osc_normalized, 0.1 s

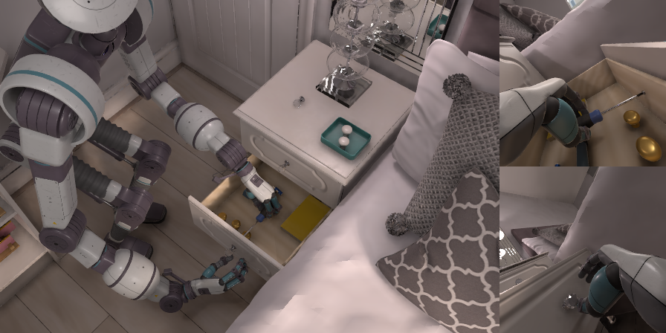R 524 -189 359, 46 89 0, 82 -43 38, 43, tips 14 28 152, 34 91 155, 9 91 154. L 589 23 373, 23 -11 -97, -88 39 -25, 25, tips 21 -34 153, 33 -77 154, 9 -80 154. Base. Camera 793 -895 2018, -15 55 -82, 97 23 -3

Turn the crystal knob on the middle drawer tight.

[-0.020, 0.012, 0.013, 0.000, 0.000, 0.000, 0.13, 0.012, -0.004, 0.000, 0.000, 0.000, 0.000, 0.000, 0.000, 0.000, 0.000, 0.000, 0.000, 0.000, 0.000, 0.000, 0.83, 0.000, 0.000, 0.000, 0.000, 0.000, 0.000, 0.000, 0.000, 0.000, 0.000, 0.000, 0.000]
